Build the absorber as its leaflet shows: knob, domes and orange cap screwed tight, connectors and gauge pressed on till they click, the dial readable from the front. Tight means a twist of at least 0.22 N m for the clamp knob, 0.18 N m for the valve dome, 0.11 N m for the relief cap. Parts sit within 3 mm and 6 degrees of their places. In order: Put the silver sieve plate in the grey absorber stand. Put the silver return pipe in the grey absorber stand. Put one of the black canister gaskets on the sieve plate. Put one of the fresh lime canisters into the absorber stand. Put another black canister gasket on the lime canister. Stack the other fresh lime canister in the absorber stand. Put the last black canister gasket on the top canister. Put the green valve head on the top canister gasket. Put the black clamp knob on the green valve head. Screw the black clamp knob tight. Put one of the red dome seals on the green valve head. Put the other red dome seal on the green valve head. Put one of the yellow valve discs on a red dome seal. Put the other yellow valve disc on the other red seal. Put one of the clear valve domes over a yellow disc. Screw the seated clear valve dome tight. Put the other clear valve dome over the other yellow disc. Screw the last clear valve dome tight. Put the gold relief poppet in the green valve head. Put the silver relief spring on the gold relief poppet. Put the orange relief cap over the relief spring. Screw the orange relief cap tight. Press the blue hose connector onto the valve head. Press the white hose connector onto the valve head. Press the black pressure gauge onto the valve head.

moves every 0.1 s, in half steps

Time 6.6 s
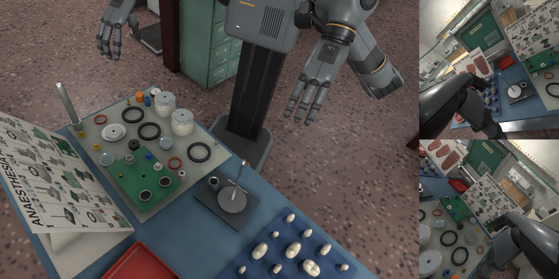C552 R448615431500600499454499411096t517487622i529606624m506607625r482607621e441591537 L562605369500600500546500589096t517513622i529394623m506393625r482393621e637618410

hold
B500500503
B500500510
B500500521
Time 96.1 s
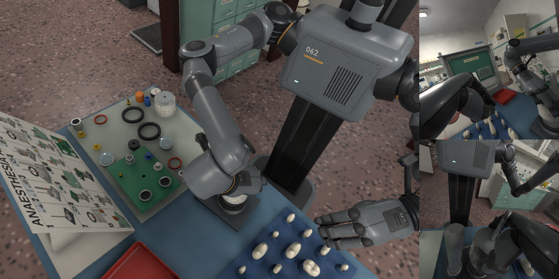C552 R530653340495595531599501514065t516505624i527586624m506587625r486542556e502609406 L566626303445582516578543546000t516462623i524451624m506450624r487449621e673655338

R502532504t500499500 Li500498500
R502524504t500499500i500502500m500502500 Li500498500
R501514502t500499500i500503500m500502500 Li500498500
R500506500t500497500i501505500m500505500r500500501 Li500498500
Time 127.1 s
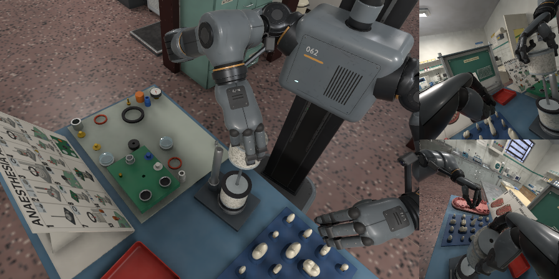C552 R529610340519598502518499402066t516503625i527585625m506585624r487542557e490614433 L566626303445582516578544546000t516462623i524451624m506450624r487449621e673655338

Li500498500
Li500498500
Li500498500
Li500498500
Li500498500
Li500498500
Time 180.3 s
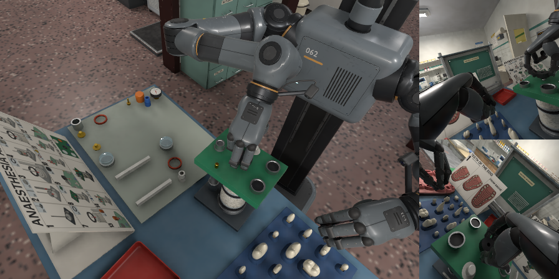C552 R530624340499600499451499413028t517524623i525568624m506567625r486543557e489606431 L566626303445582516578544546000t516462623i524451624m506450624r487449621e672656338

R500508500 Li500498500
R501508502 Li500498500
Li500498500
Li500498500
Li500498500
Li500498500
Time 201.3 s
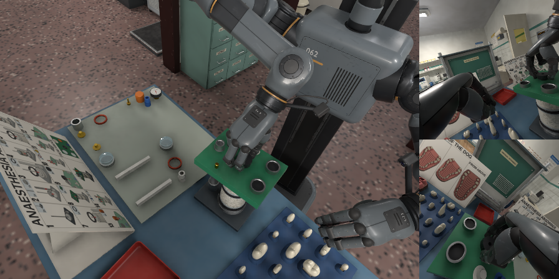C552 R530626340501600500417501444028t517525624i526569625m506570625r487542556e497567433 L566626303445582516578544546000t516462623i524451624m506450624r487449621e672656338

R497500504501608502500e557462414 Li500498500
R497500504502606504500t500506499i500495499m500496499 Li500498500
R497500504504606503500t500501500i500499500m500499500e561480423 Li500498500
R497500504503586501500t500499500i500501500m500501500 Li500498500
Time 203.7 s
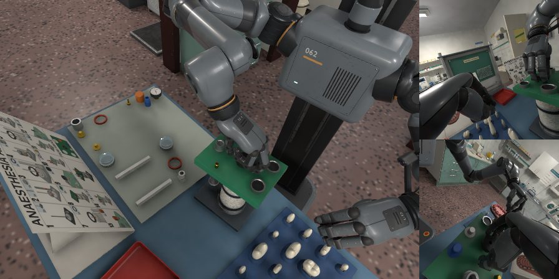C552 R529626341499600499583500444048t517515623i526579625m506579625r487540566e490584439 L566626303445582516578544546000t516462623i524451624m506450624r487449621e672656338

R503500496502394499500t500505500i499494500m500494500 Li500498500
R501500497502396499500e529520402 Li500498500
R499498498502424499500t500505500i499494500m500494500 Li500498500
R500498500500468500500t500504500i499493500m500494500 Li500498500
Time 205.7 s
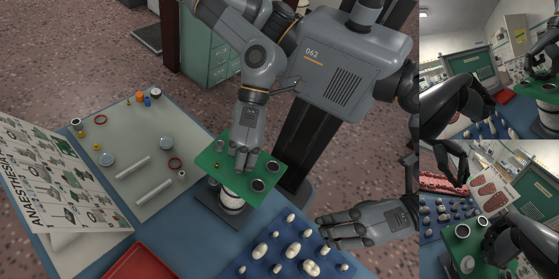C552 R530626340501600500465500406028t517524623i525569625m506570625r487541558e492574445 L566626303445582516578544546000t516462623i524451624m506450624r487449621e672656338

R497500504501606502500r500501499 Li500498500
R497500504501608502500e532470412 Li500498500
R497500504503608501500 Li500498500
R498500505503606501500e547478407 Li500498500
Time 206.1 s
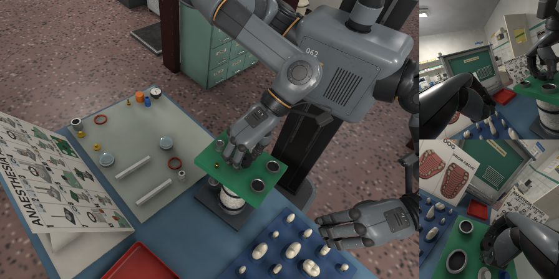C552 R530626340501600499413501451029t518523623i525568625m506569625r487542557e498569427 L566626303445582516578544546000t516462623i524451624m506450624r487449621e672656338

R500502504504606503500t500507499i500494499m500496499e564458419 Li500498500
R500502504504606503500t500502500i500499500m500499500e579442428 Li500498500
R500500504501588502500t499500500i500502500m500501500 Li500498500
R500500504501548502500t500499500i500502500m500502500 Li500498500
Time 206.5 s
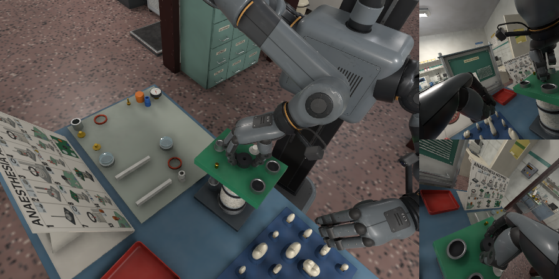C552 R530626340500600499404500527031t517522623i526570625m506570625r487542557e511561413 L566626303445582516577544546000t516462623i524451624m506450624r487449621e672656338

Rt500498500i500502500m500502500 Li500498500
Rt500498500i500503500m500503500 Li500498500
R501500502500486500500t500493500i501509500m500508500r500499503 Li500498500
R503502501500446500500t499492500r500499505e479494536 Li500498500
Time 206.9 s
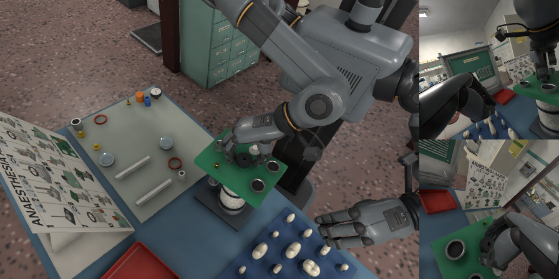C552 R530626340500600500402500520041t517517624i526575625m506575625r487541559e511561412 L566626303445582516578544546000t516462623i524451624m506450624r487449621e672656338

R501500502500410500500t499494500r500499505 Li500498500
R500498504500394500500t500499500r500499506 Li500498500
R500498504499394498500e448514586 Li500498500
R501500502499394498500i500499499r500500504 Li500498500
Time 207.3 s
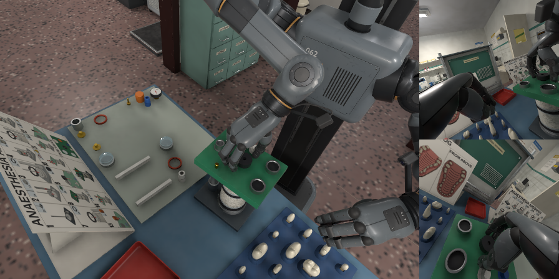C552 R530626341500600501416500446048t517514624i526579625m506578625r487540565e502562427 L566625303445582516578544546000t516462623i524451624m506450624r487449621e672656338

R503500501499394498500t500501500 Li500498500
R501500502499394498500r500500501e467528589 Li500498500
R499498503497396499500 Li500498500
R499498503497402499500 Li500498500
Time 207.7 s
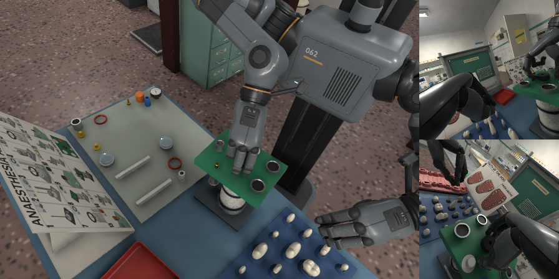C552 R530626341499600501470501405046t517515623i526578624m506578625r487540567e495568445 L566626303445582516578544546000t516462623i524451624m506450624r487449621e672656338

R498498501499406498500 Li500498500
R497498499499410498500 Li500498500
R498498496498412496500e486536493 Li500498500
R496498497499408498500e477566471 Li500498500
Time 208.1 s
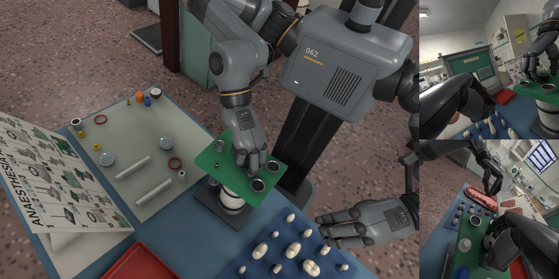C552 R530626341499600500537501407047t517515623i526578624m506578625r487540567e492574448 L566626303445582516577544546000t516462623i524451624m506450624r487449621e672656338

R497500499499402498500 Li500498500
R497500499501396497500 Li500498500
R499498498501394497500m500499499 Li500498500
R501500497501394497500t500505500i500496500m500494499 Li500498500
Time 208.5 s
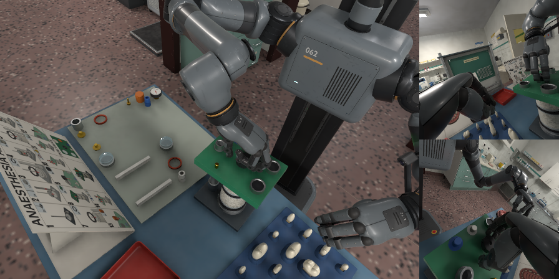C552 R529626341500600499595500468046t517515623i526578624m506578624r487540567e490586435 L566626303445582516578544546000t516462623i524451624m506450624r487449621e672656338

R501500497502396499500m500495500 Li500498500
R502500499502420499500i500496500m500495500e527514425 Li500498500
R502500499502464499500t500504500i500496500m500496500 Li500498500
R501498502t500504500i500496500m500495500 Li500498500
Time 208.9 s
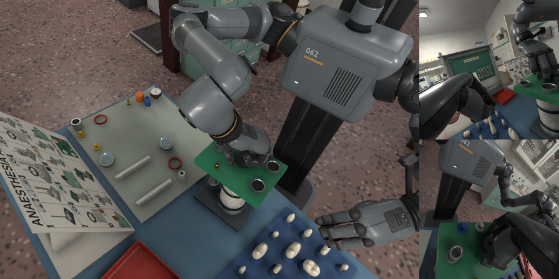C552 R530626341500600500599500513035t517521624i526573624m506572624r487540567e494590420 L566626303445582516577544546000t516462623i524451624m506450624r487449621e672656338

Ri500496500m500495500 Li500498500
Rt500504500i500496500m500501500 Li500498500
Rt500504500i500496500 Li500498500
R498500501500510500500t500499500i500499500 Li500498500
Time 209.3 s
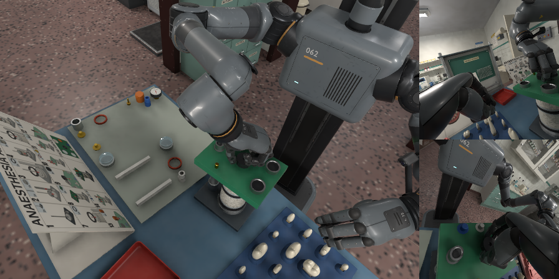C552 R530626341500600500599500513031t517524624i526570624m506572625r487540567e494590420 L566626303445582516577544546000t516462623i524451624m506450624r487449621e672656338

R499500503500548500500t500503499m500495499 Li500498500
R501500502500586500500t500508498i500497499m500493498r500500497e475478578 Li500498500
R501500502500604500500t500507499m500494499 Li500498500
R501498502500606500500t501508499r500500497 Li500498500
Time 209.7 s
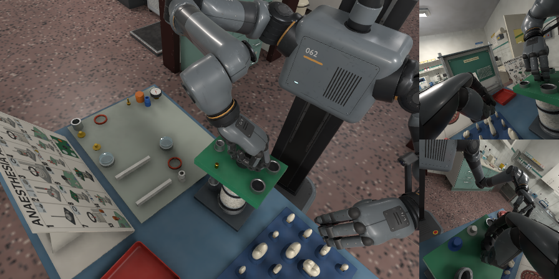C552 R530626341500600501587501451029t517525623i526570624m506571625r487540564e490586433 L566626303445582516578544546000t516462623i524451624m506450624r487449621e672656338

R500498500500604500500t501508498i500495499m500494498r500500497 Li500498500
R500500500498600501500t501510498i500494499m500492498r500500497 Li500498500
R501500502497596499500r500500497e508460549 Li500498500
R501498502497594499500t501510498r500500497 Li500498500
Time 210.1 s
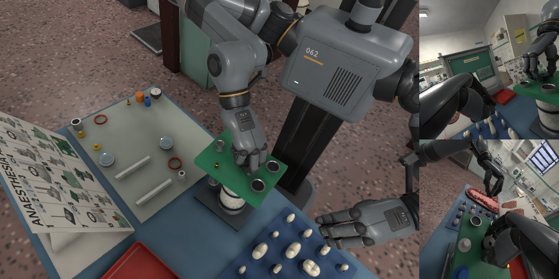C552 R530626341500600501532501405028t517526623i526570624m506571625r487540561e490579447 L566625303445582516577544546000t516462623i524451624m506450624r487449621e672656338

R500500500500594500500 Li500498500
R500500500500594500500r500501497 Li500498500
R498500501500598500500 Li500498500
R498500501501604502500e516476440 Li500498500
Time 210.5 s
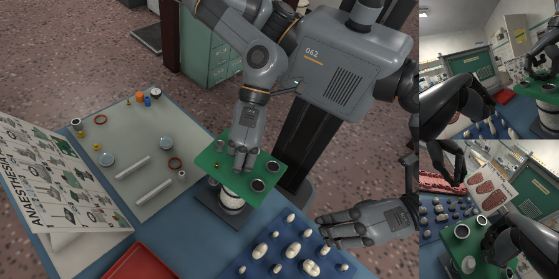C552 R530626341501600501470501405028t518526623i526570624m506571625r487541558e492575444 L566626303445582516578544546000t516462623i524451624m506450624r487449621e672656338

R498500501501606502500r500501499 Li500498500
R498500501501606502500e535470410 Li500498500
R498500501501606502500 Li500498500
R496500502501606502500e549476411 Li500498500
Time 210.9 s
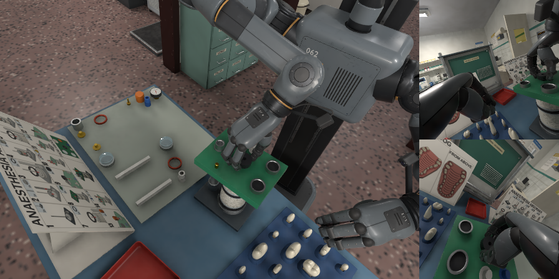C552 R530626340501600500407501464028t518525623i526570624m506570625r487542557e498569426 L566626303445582516577544546000t516462623i524451624m506450624r487449621e672656338

R498500501503606501500t500505499i500497500m500497499e566454420 Li500498500
R497502504504606503500t500501500i500501500m500501500e587430432 Li500498500
R497500504502580504500t500499500i500502500m500502500e572448455 Li500498500
Ri500503500m500503500 Li500498500
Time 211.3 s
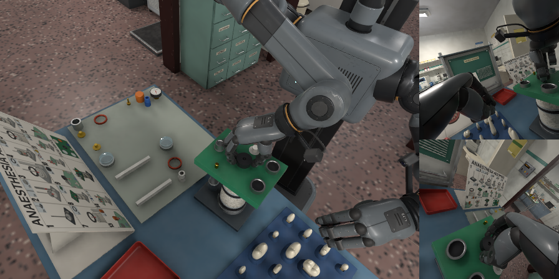C552 R530626340500600500403500526031t518523624i526571625m506570625r487542557e514558412 L567626303445582516577544546000t516462623i524451624m506450624r487449621e672656338

R496500502500506500500t500499500i500502500m500503500 Li500498500
R496502502499502498500t500498500i500503500m500503500 Li500498500
R500502500499478498500t500493500i501507500m500507500r500499504 Li500498500
R502500499500436500500t500493499i500505500r500498506 Li500498500
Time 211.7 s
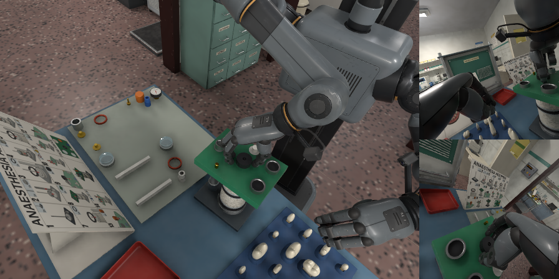C552 R530626340500600500403500523039t518520624i526575625m506575625r487542557e513558413 L566626303445582516578544546000t516462623i524451624m506450624r487449621e672656338

R501500502500406500500t499494500m500504500r500498506e456498565 Li500498500
R500500504499396498500t499498500i500501500r500499506 Li500498500
R501498506497394499500r500500504 Li500498500
R502498504497394499500e451524594 Li500498500
